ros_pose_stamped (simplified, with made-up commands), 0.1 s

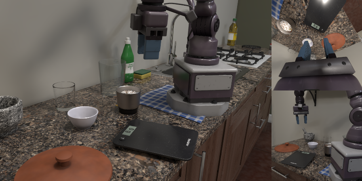R 261 253 261, 3 -9 -100, -13 99 -9, 40. Camera 393 879 372, -15 -93 -32, -99 15 2
pose: {position: {x: 0.2612, y: 0.2535, z: 0.2612}, orientation: {x: -0.068, y: 0.997, z: -0.047, w: 0.010}}
gripper: {position: 0.0405}

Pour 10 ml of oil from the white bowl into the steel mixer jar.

pose: {position: {x: 0.2980, y: 0.2397, z: 0.2261}, orientation: {x: -0.119, y: 0.989, z: -0.084, w: 0.024}}
